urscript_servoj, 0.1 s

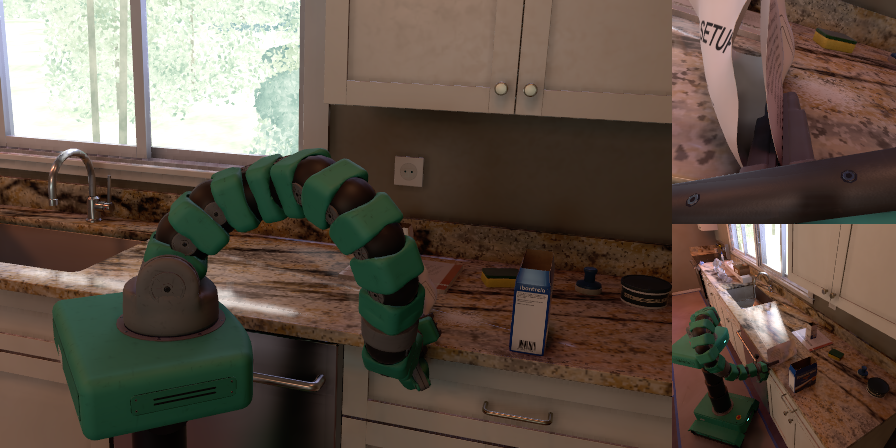R joints 18 23 30 30 65 21 -36, 559 10 30, 70 71 -6, 64 -60 48, 2. Torso joints 422. Camera -260 -1191 619, 44 86 -26, 89 -45 3
servoj([0.3105, 0.4018, 0.5153, 0.5192, 1.1277, 0.3657, -0.6298])
rq_move(251)
set_torso([0.422])

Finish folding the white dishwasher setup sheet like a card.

servoj([0.3245, 0.4042, 0.4959, 0.5221, 1.1620, 0.3697, -0.7519])
rq_move(255)
set_torso([0.423])
